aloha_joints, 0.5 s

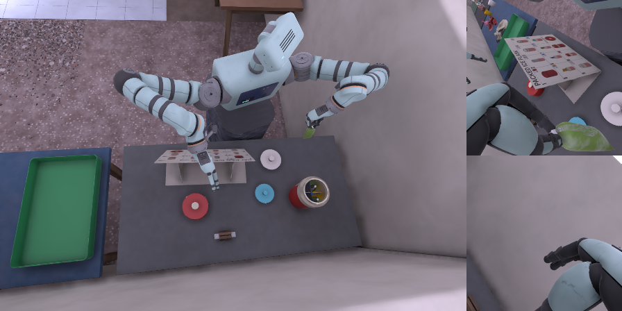R joints 74 127 -39 133 -104 59 -148, 419 -343 394, 34 0 -94, 94 0 34, 81, tips 13 -10 103, 18 89 104, 3 90 105. L joints 112 67 -54 111 155 -100 0, 379 94 413, 30 13 -95, 23 95 20, 0, tips 14 -31 104, 14 -47 105, 5 -37 53. Torso joints 223. Base. Camera 590 -414 1172, -26 21 -94, 38 92 10
[1.953, 1.178, -0.935, 1.942, 2.699, -1.738, 0.001, 0.00, 0.014, -0.031, 0.104, 0.014, -0.047, 0.105, 0.005, -0.037, 0.053, 1.294, 2.215, -0.681, 2.316, -1.814, 1.024, -2.588, 1.00, 0.013, -0.010, 0.103, 0.018, 0.089, 0.104, 0.003, 0.090, 0.105, 0.223, 0.000, 0.000, 0.000]

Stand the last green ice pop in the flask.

[1.920, 1.094, -1.050, 1.715, 2.731, -1.763, 0.081, 0.00, 0.015, -0.041, 0.101, 0.016, -0.037, 0.101, 0.005, -0.037, 0.053, 1.294, 2.215, -0.681, 2.316, -1.814, 1.024, -2.588, 1.00, 0.013, -0.010, 0.103, 0.018, 0.089, 0.104, 0.003, 0.090, 0.105, 0.223, 0.000, 0.000, 0.000]
